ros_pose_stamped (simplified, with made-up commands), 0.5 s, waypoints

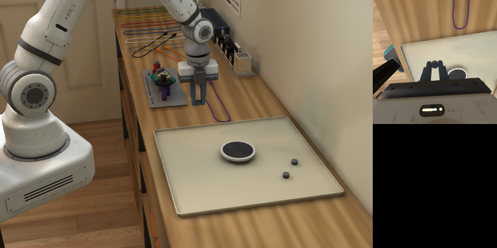R 543 -65 126, 1 0 -100, 85 -52 1, 17. Base. Camera -367 -1116 837, 55 67 -49, 77 -64 -1
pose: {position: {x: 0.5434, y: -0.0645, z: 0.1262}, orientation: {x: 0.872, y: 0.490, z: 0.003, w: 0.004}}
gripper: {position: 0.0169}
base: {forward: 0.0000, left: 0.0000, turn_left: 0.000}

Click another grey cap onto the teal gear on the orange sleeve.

pose: {position: {x: 0.6166, y: 0.1188, z: 0.1466}, orientation: {x: 0.869, y: 0.494, z: 0.006, w: 0.000}}
gripper: {position: 0.0090}
